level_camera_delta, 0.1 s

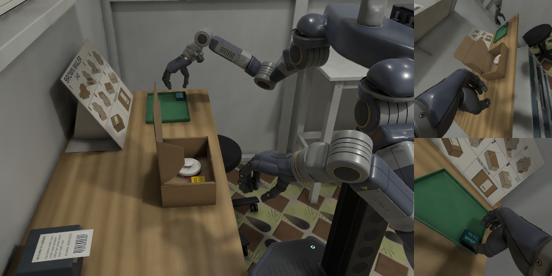R -125 612 1398, -2 99 15, -99 0 -14, 46, tips 15 16 124, 21 77 125, 4 77 125, -13 78 122, -28 80 109. L 116 505 593, -29 95 9, 61 26 -75, 17, tips 15 -31 124, 21 -63 125, 4 -64 125, -13 -64 122, -28 -66 109. Base. Camera 678, 0 53 85, 100 0 0

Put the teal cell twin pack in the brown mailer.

R500507499500500500499t500500500i501499500m500500500r500500500l500500500 L500500500500500500501t500501500i500500500m500501500r500500500l500500500 B500500500
